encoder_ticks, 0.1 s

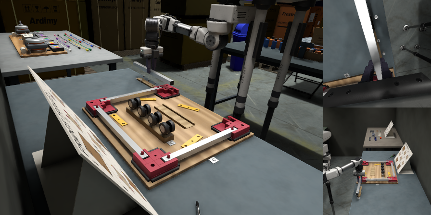R joints 65 97 -81 128 -79 93 -39, 610 -4 78, 0 -1 -100, -97 -23 0, 19. Torso joints 560. Base. Camera 969 1047 420, -34 -83 -45, -93 36 5
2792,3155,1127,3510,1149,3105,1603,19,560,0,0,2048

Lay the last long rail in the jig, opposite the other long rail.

2729,3172,1139,3564,1174,3089,1721,0,560,0,0,2048
